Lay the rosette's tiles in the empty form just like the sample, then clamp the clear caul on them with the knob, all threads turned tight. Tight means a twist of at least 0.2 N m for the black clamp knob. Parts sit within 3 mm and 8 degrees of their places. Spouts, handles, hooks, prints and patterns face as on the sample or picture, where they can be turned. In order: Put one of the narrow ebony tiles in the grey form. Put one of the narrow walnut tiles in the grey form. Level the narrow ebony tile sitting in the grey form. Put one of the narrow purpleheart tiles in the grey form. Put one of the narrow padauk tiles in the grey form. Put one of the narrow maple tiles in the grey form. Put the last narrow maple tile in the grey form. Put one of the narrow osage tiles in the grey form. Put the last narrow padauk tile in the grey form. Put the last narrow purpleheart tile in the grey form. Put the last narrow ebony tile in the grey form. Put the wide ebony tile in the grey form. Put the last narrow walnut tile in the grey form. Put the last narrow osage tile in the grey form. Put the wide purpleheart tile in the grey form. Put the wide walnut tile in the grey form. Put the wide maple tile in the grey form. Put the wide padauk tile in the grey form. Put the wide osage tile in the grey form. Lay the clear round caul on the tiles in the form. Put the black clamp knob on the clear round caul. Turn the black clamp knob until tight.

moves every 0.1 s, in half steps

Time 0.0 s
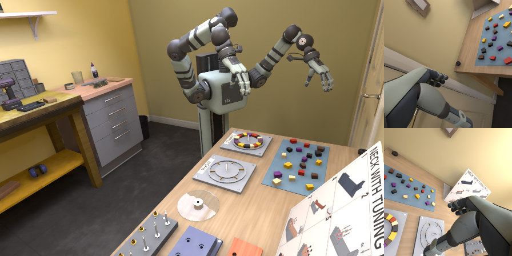C526 R538564457500600499542499409081t513490603i518589604m503590605r489590602e481533523 L630583499500600501457499590081t513510603i518411604m503411605r489410602e631536587

R499498502 L499498502
Lm500501500
Li498500500m500516499r500509501
Li497500500m500537488r500536496
Li496500500m501548468r502554473
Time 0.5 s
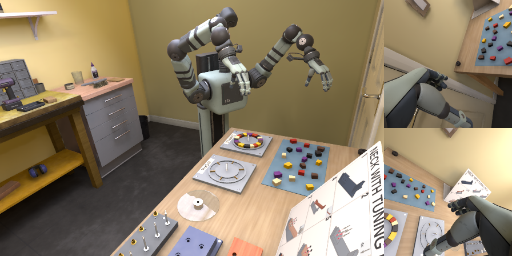C526 R538564457500600500542500409081t513490603i518589604m503590605r489590602e481533523 L630583499500600501457499590079t513510603i516411604m503427604r489422603e631536587

Li497500500m502537463r502546457
Li498500500m502517472r502523461
hold
Lm500502494
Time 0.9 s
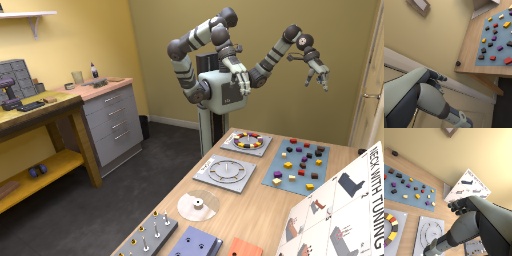C526 R538564457500600500542500409081t513490603i518589604m503590605r489590602e481533523 L630583499500600501457499590061t513510603i513411604m505463566r491467560e631536587

Lm500500496r500500496
R499500504 L499500502r500499496
hold
Re498496495 Lm500500499e505496498
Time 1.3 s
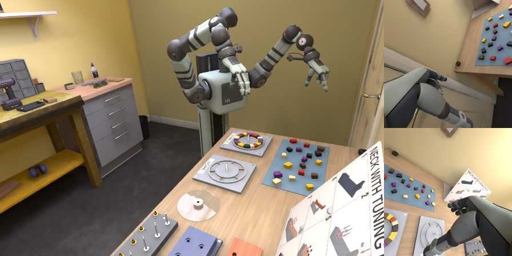C526 R538564457500600500542500409081t513490603i518589604m503590605r489590602e481533523 L630583499500600501457499590061t513511603i513411604m505463563r491466555e631536587

R499500502
Re492490493 Le508490496
Re490486492 Le510486497
Re487484489 L499500502e510482495
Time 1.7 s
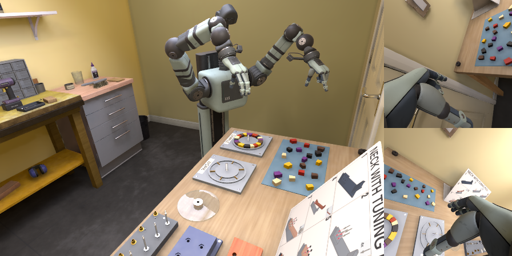C526 R538564457500600500542500409081t513490603i518589604m503590605r489590602e479531522 L630583499500600501457499590061t513511603i513411604m505463562r491466555e633534587

Re488486487 Le510484495
Re487484489 Le512482496
Re487480489 Le513480494
Re488478487 Le513478494
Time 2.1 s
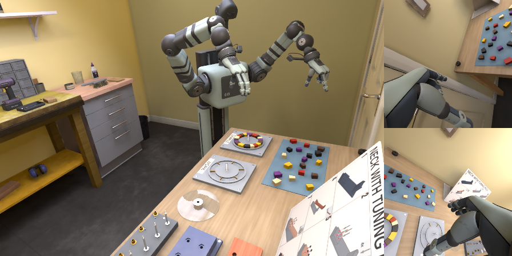C526 R538564457500600500542500409081t513490603i518589604m503590605r489590602e476527520 L630583499500600501457499590061t513511603i513411604m505463562r491466555e635530586

Re488478487 Le514476492
Re486476486 Le514476492
Re488474485 Le514474490
Re488474485 Le512472490
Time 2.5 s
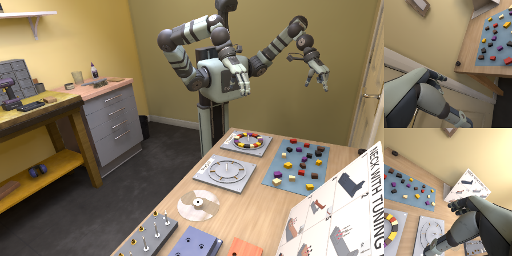C526 R538564457500600500542500409081t513490603i518589604m503590605r489590602e473522517 L630583499500600501457499590061t513511603i513411604m505463562r491466555e638524585

Re488474485 Le510472489
Re490474486 Le510474489
Re492474486 Le510474489
Re492474486 Le511474487
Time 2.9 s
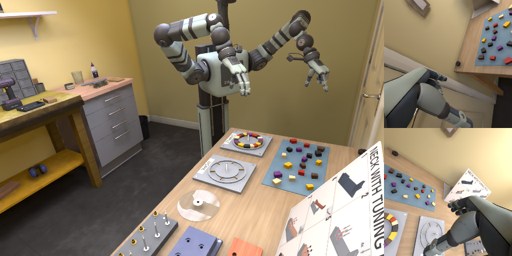C526 R538564457500600500542500409081t513490603i518589604m503590605r489590602e470516515 L630583499500600501457499590061t513511603i513411604m505463562r491466555e640518583

Re493474485 Le509474486
Re495474485 Le509474486
Re497474486 Le509474486
R499498504e497472486 Le508476484
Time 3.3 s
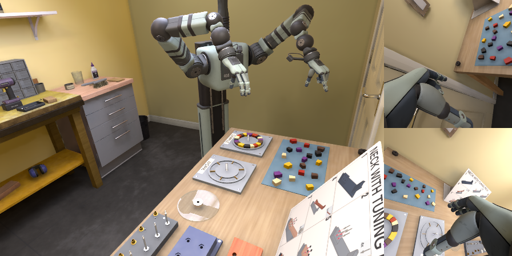C526 R538564457500600500542500409081t513490603i518589604m503590605r489590602e469510512 L630583499500600501457499590061t513511603i513411604m505463562r491466555e642512581

Re497472486 Le508476484
R499498502e499474487 Le508476484
Re499474487 Le506476485
Re501474485 Le506478483
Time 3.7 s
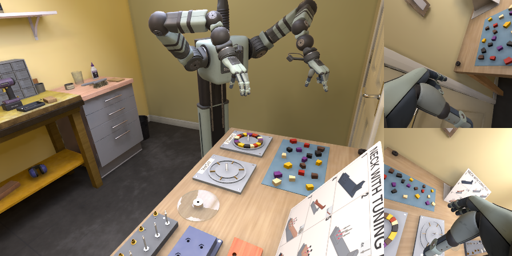C526 R538564457500600500542500409081t513490603i518589604m503590605r489590602e468504509 L630583499500600501457499590061t513511603i513411604m505463562r491466555e644507578

R500498504e501474485 Le506478483
Re501474485 Le506478483
Re501474485 Le506478483
R499498502e502478488 L499498502e506482485
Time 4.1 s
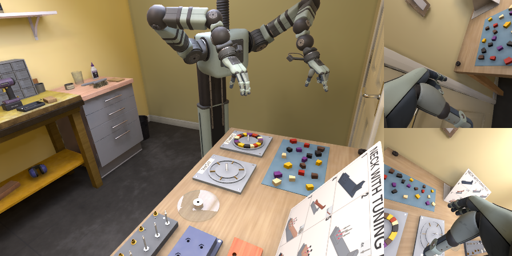C526 R538564457500600500542500409081t513490603i518589604m503590605r489590602e468499507 L630583499500600501457499590061t513511603i513411604m505463562r491466555e645501575

Re503484491 Le502488488
Re503488492 Le502490490
R501496503e503488492 Le503490491
Re503490492
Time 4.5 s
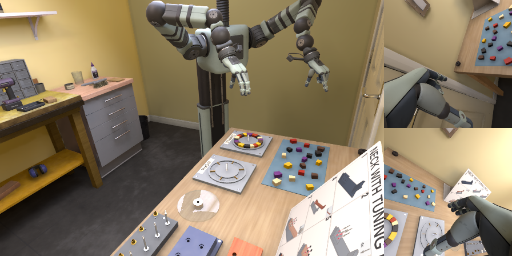C526 R538564457500600500542500409081t513490603i518589604m503590605r489590602e468495505 L630583499500600501457499590061t513511603i513411604m505463562r491466555e646499573

R499496504
Re503494497 Le501498496
hold
hold
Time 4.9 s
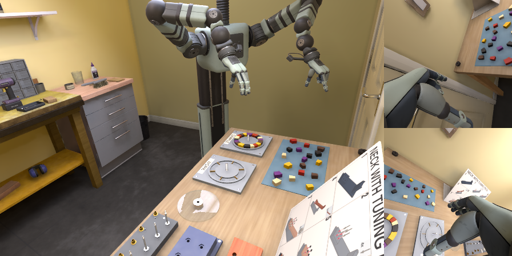C526 R538564457500600500542500409081t513490603i518589604m503590605r489590602e468494505 L630583499500600501457499590061t513511603i513411604m505463562r491466555e646498572

hold
hold
hold
B502494494
B505483484
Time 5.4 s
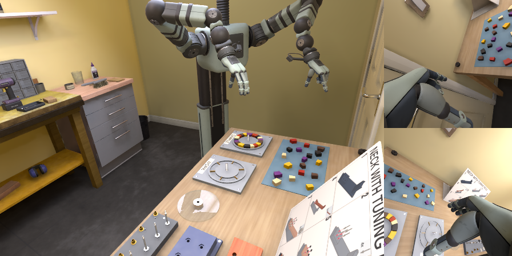C526 R536563457499600500541500409081t513490603i518589604m503590605r489590602e467494505 L628583497500600500458500591061t513511603i513411604m505463562r491466555e646498571

B508470471
B511459460
R484504492 B513450451
B514444446
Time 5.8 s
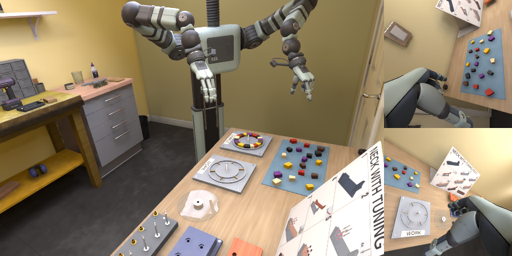C526 R503564445500600500530500404081t513490603i518589604m503590605r489590602e443495502 L599583474500600501470499595061t513511603i513411604m505463562r491466555e628498548

L499496504 B514442444
B514443444
B513447448
B512454455
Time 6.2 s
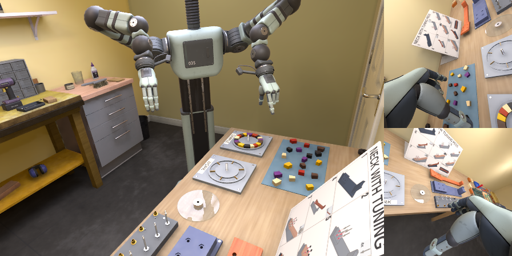C526 R459564437500600500514500401081t513490603i518589604m503590605r489590602e409494503 L559583451501600501485499599061t513511603i513411604m505463562r491466555e600498519

B509463464
B507475475
B504487487
B505495495
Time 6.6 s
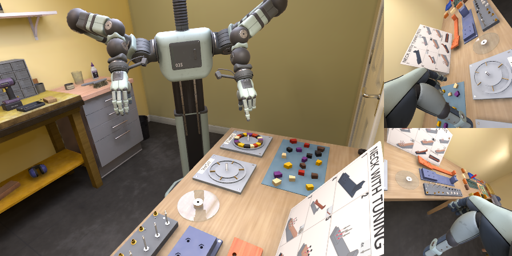C526 R440564436500600500508500400081t513490603i518589604m503590605r489590602e393494506 L541583443501600501491499600061t513511603i513411604m505463562r491466555e584498507

B512494497
B524487494
B534479491
B542474488
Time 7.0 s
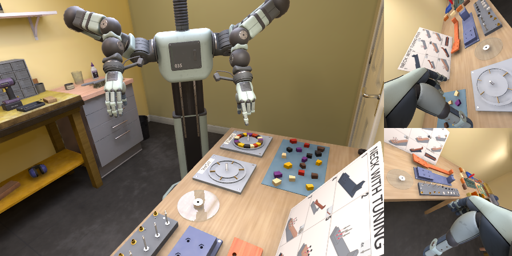C526 R435563427499600500506500400081t513490603i518589604m503590605r489590602e388494498 L536583432500600500493500600061t513511603i513411604m505463562r491466555e578498496

B546471487
B547471487
B544473488
R510490512497500501500 B538477490
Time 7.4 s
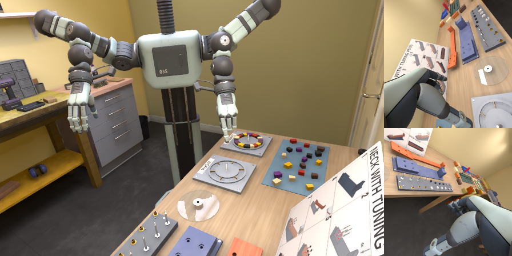C526 R417564407500600500502500400081t513490603i518589604m503590605r489590602e374494482 L518583408501600501497499600061t513511603i513411604m505463562r491466555e565498472

B529482492
R504496508 B519488494
B508495497
hold
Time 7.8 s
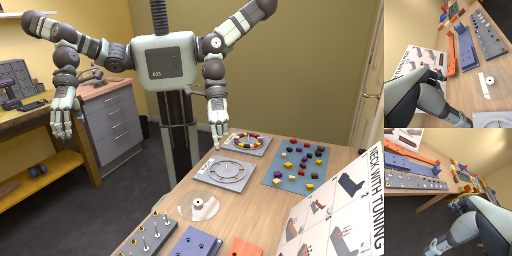C526 R411564401500600500500500400081t513490603i518589604m503590605r489590602e367494475 L512583401501600501499499600061t513511603i513411604m505463562r491466555e558498462

hold
hold
hold
hold
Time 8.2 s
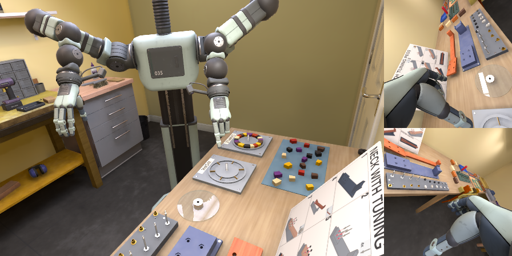C526 R412563402500600499500499400081t513490603i518589604m503590605r489590602e368494475 L513583402500600500498500600061t513511603i513411604m505463562r491466555e558498462

hold
hold
hold
hold
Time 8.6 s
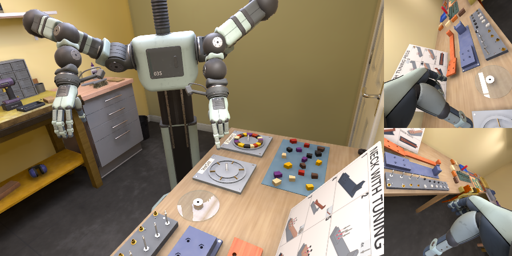C526 R412564402500600499500499400081t513490603i518589604m503590605r489590602e368494475 L513583402501600501499499600061t513511603i513411604m505463562r491466555e558498462

hold
L514498509500498500500t500497501i500503501
L530500522500496500500t500493501i500507501
L556508538500492500500t500490501i500510501
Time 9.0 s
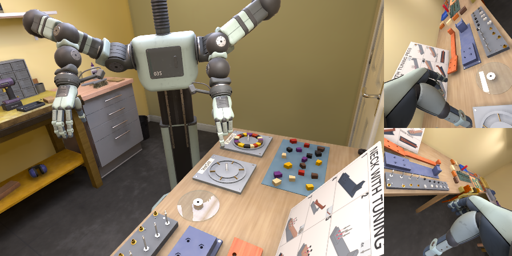C526 R412564402500600500500500400081t513490603i518589604m503590605r489590602e368494475 L517583404501600501497499600054t513506604i513416605m505463562r491466555e561498464

L577518552500488500500t500489500i500510500
L585526559500486500500t500489500i500510500
L587532560500488500500t500489500i500510500
L586536557500488500500t500489500i500511500
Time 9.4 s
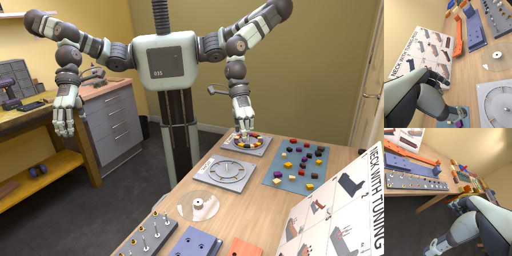C526 R412563402500600499500499400081t513490603i518589604m503590605r489590602e368494475 L535589417500600501487499599034t513493605i513429605m505463562r491466555e575502474

L586538557500488500500t500488500i500511500e573556567
L584538556500488500500t500490500i500505500e572566578
L584538556498488499500t500496500i500505500e567576591
L584538556498488499500t500499500i500504500e559592605
